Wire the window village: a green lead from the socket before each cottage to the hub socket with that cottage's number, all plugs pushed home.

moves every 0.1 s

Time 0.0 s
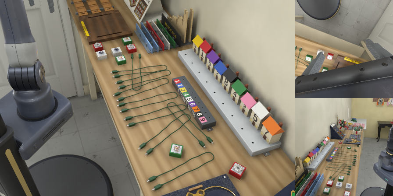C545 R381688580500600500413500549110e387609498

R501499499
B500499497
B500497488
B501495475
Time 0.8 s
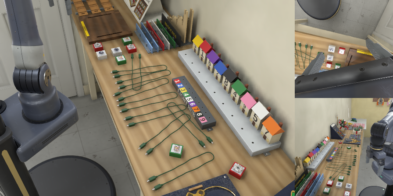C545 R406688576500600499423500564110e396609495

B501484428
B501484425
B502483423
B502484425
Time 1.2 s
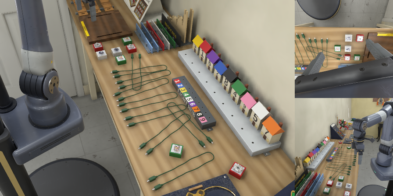C545 R437688565500600500440500580110e408609488

B502484425
B502485431
B502486437
B501488445
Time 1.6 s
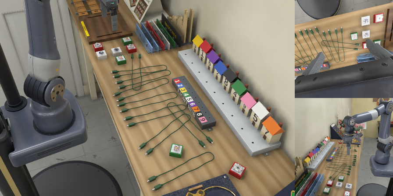C545 R462688548499600500457500590110e419609479

B501490455
B501492465
B501495478
B500498489
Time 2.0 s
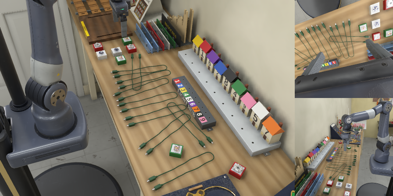C545 R472688539499600500466500594110e423609473

hold
hold
hold
hold
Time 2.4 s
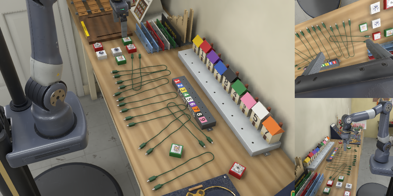C545 R472688539499600500466500594110e423609473

R504507489499500503460
R509515478498499505460
R514521469497499507460
R517525464496499509460
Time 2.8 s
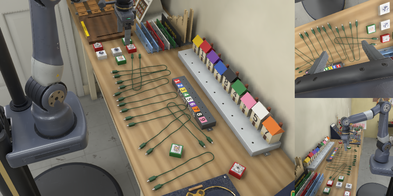C545 R476695529491600496465500594085e425609473

R518527462496499510460
R517527462496498509460
R517527462496498509460
R516528462496499509460
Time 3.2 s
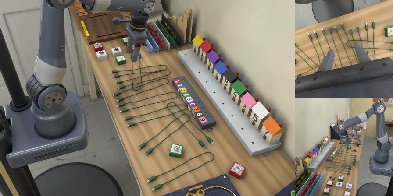C545 R484707513476597490462500593049e435612475

R514531464496499510467
R511534468495498510500
R507539474495498510500
R501541481496499509500
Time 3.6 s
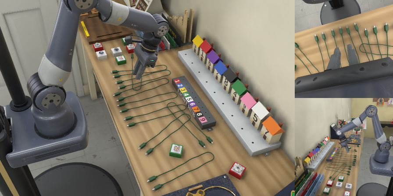C545 R488723501462591483460500592020e448617478

R497537488497499508500
R495527494498499506500
R497513498
hold
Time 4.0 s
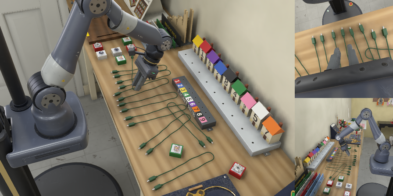C545 R487733498456588481460500591020e458623482

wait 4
R499499499
hold
hold
hold
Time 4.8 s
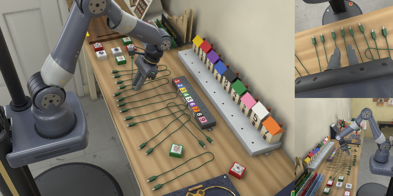C545 R486732498456588481460500591020e457623482

R493506496498501504500
R485514493497502508500
R479521491495502512500
R476523489495502514500
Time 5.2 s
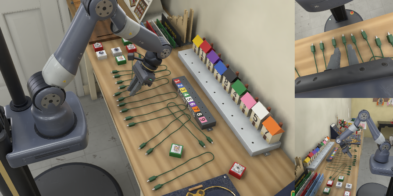C545 R480739495444580477462500592020e462627484

R478523490495502513500
R482520492496502510500
R487517495497502506500
R492514496499501503500
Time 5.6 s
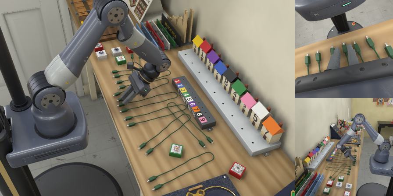C545 R473748493434570475465500594020e470635487

R495513497500500502500
R496512498
R498507499
hold
hold
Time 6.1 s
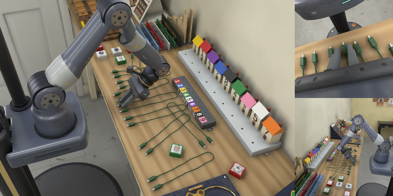C545 R472751492432569475465500594020e473638488

R499502499500500499480
hold
hold
hold
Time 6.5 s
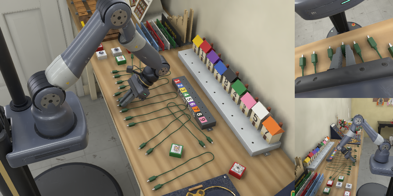C545 R472751492433569475465499594011e472637488

hold
hold
R499495498
R500482499
R504467501502500496500
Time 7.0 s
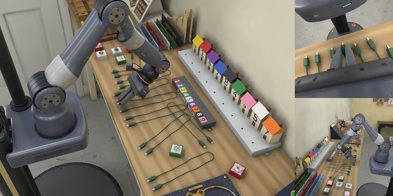C545 R472746492433570475465500594010e470635487

R510459504505500490500
R513458506507499487500
R515463507507499485500
R517468508507499484500
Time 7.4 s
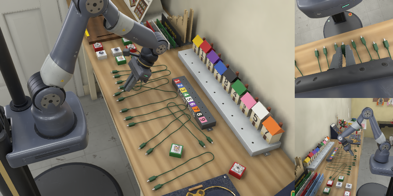C545 R478729495450585482463498593011e456622480

R519471509508499484500
R521476510508499484500
R524480511508499484500
R526485513508499483500
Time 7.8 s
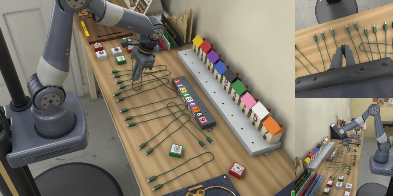C545 R488720500472596493461496592011e444615474

R528489514508499483500
R530493515508499483500
R532497515508499484500
R534499516508499483500
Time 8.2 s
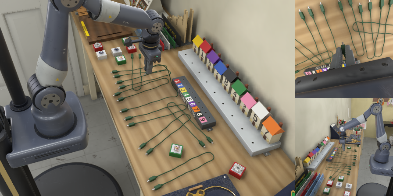C545 R502717507496600504459495591011e441613473

R534500516507499483500
R533500516507499483500
R533500516508499483500
R533500516508499483500
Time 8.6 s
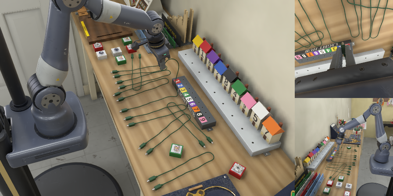C545 R517718515521597515456495590011e442613473

R533500516507499483500
R533500516507499483500
R532502515507499483500
R530506514507499483500
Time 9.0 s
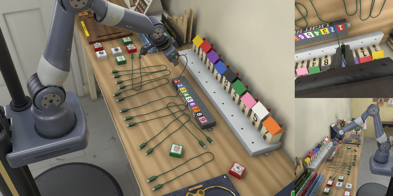C545 R531718522544586525454497589011e445615476

R526510512507499483500
R520513509506499484500
R512515505505500488500
R504513502503500492500
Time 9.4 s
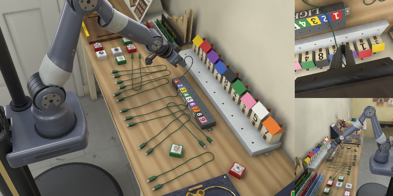C545 R538724526560574532453500588011e451619479

hold
hold
hold
R500500499
hold
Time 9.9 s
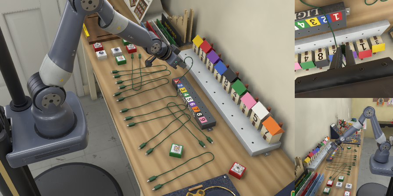C545 R538725526561572533453500588011e452620480

hold
R500511500
R501523499
R501528499
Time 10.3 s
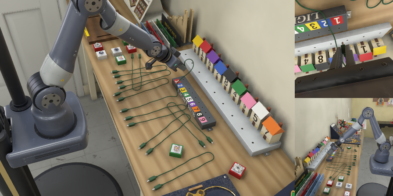C545 R539730526561572533453500588011e456622481

R501526499
R500520499
R500514499
R499512499
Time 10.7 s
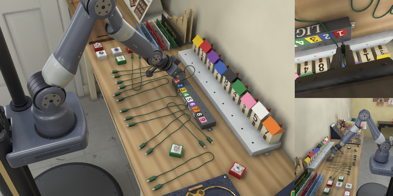C545 R539739526561572533453500588011e461626484

R499512499500500501500
R500513499
R499516499499500502500
R500514499
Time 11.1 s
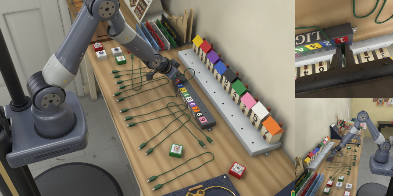C545 R539743526561572533452500588011e464629486

hold
hold
R500505499499501502500
R500500499500501501510
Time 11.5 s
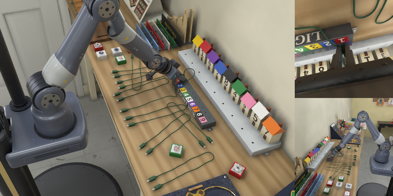C545 R539743526562572533453500588011e464629486

R500499499500500501508
hold
hold
hold
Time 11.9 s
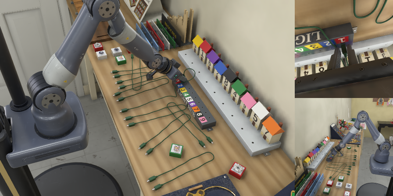C545 R539743526561572533453500588018e464629486

hold
R494487496500500501500
R488474493499500502500
R486463491497501507500
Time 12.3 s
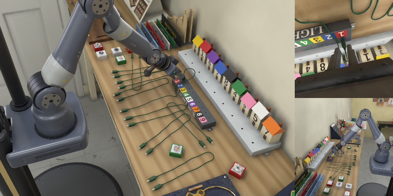C545 R536736524559574531453500588019e459625483

R486458492496501512500
R485459491495501515500
R482466488493501516503
R477475483493501517500
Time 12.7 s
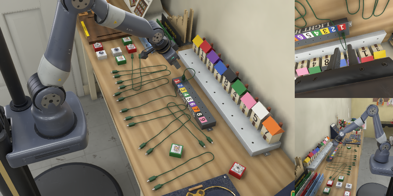C545 R529719520542588524455498589022e447616476

R473484478493501517500
R469492475493501517500
R466497473493502517500
R464499471493502516500
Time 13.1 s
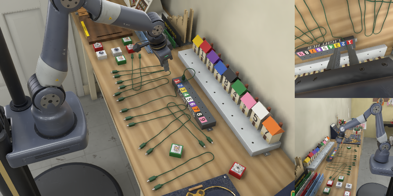C545 R516716509519597514458495590022e441613472

R463500470492501517500
R463501471492501517500
R465502471492502517500
R466504472492502517500
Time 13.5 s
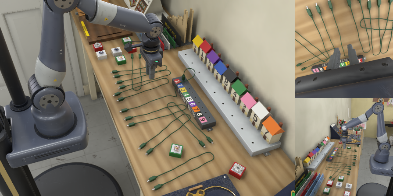C545 R500716497495600502461496592022e438612469

R469508475492501516500
R473516479492501516500
R478522484492502516500
R483530488492502517500
